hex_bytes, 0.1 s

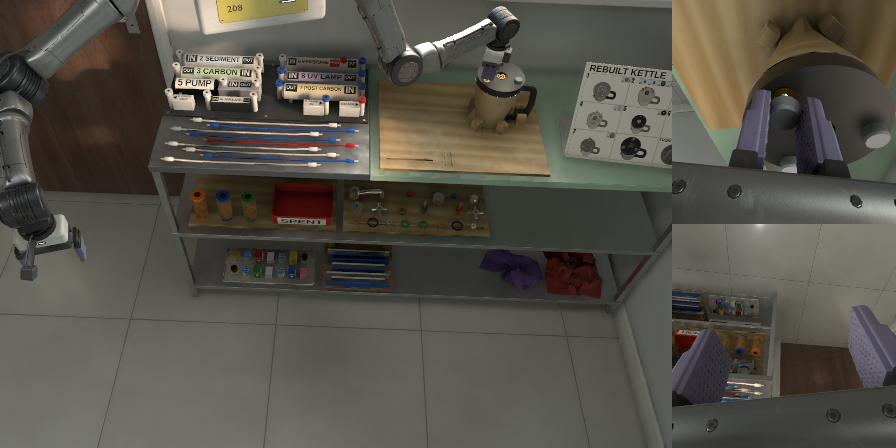R -563 1091 713, 0 100 0, -97 0 -26, 94. L 500 1226 1497, 0 100 0, 32 0 95, 23. Base. Camera 1456, 2 80 59, 100 -2 0

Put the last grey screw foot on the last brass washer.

800800800800800800000800800800800800800CA1800800800
